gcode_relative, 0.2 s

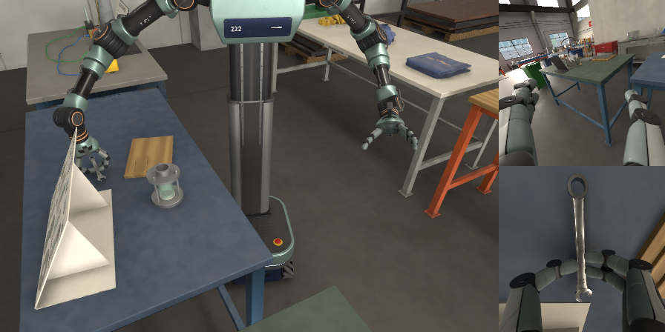R 257 -611 20, -7 12 -99, -44 88 14, 7, tips 0 -13 130, 12 11 131, -12 11 131. L 467 379 203, 91 -40 -7, -41 -87 -28, 126, tips 0 75 145, 12 -74 147, -12 -74 147. Base. Camera 1335 -159 808, -80 9 -60, 11 99 0

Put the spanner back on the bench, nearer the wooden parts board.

T1 G91 G1 X-5.6 Y-20.2 Z-3.5 A0.2 B0.4 C6.6 S0.0
T2 G91 G1 X-0.1 Y-0.3 Z0.2
